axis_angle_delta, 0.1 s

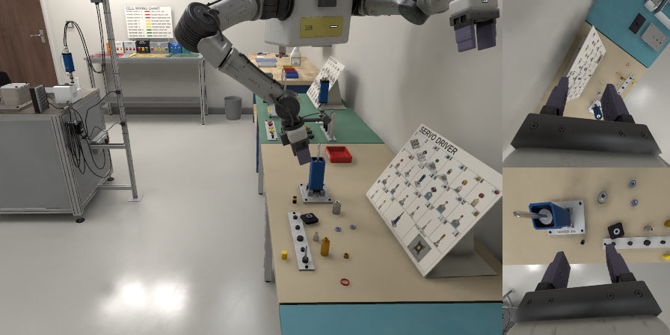R 386 -303 187, 12 30 -95, 92 -39 0, 60. L 712 -76 538, 36 -3 -93, -13 -99 -2, 55. Base. Camera 1199 -976 633, -78 47 -42, 51 86 0

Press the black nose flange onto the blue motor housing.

right position: 3.7 -1.6 -3.5; rotation: -0.84 0.34 0.41 7.2
left position: 0.0 0.1 0.0
base: 0.0 0.0 0.0
